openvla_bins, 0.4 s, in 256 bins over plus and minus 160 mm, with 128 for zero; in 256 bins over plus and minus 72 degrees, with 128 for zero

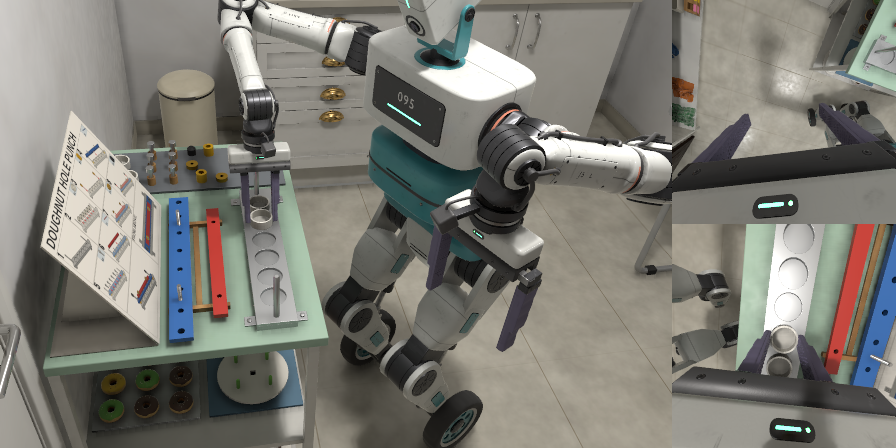R -168 -20 1473, -3 87 50, -98 8 -18, 49. L 188 120 927, -6 77 64, -61 -54 59, 128. Base. Camera 972, 6 -77 -64

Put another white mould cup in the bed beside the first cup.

128 131 130 128 128 128 123 128 128 128 128 128 128 255 128 128 128
